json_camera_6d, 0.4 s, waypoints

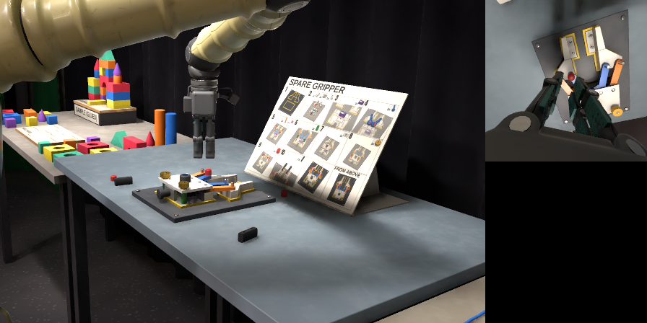R -94 -30 1320, -2 97 26, 3 26 -97, 22. Base. Camera 408, 2 -97 -25
{"arm": {"position": [-0.094, -0.030, 1.320], "rotation": [0.999, 0.010, 0.036, 0.032, 0.260, -0.965], "gripper": 0.022}, "base": [0.000, 0.000, 0.000]}

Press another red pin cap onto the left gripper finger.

{"arm": {"position": [-0.204, -0.052, 1.355], "rotation": [0.835, -0.119, 0.537, 0.550, 0.223, -0.805], "gripper": 0.025}, "base": [0.000, 0.000, -0.001]}
